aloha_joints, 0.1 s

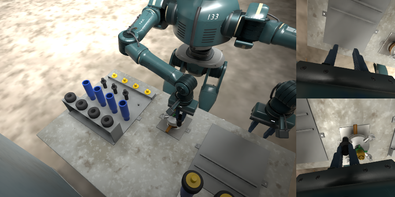R joints 89 0 -99 78 -88 82 -102, 439 77 880, -1 -1 -100, 0 -100 1, 16. L joints 101 73 -100 108 -87 89 -147, 417 366 950, 1 0 -100, -4 -100 0, 40. Torso joints 365. Base. Camera 868 186 1537, -54 -34 -77, -48 88 -5
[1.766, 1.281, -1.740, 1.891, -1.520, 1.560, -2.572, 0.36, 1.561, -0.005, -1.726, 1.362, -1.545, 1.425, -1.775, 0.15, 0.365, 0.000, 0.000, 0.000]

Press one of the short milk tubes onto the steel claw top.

[1.764, 1.281, -1.741, 1.891, -1.521, 1.558, -2.573, 0.36, 1.560, -0.006, -1.726, 1.360, -1.544, 1.426, -1.775, 0.08, 0.365, 0.000, 0.000, 0.000]
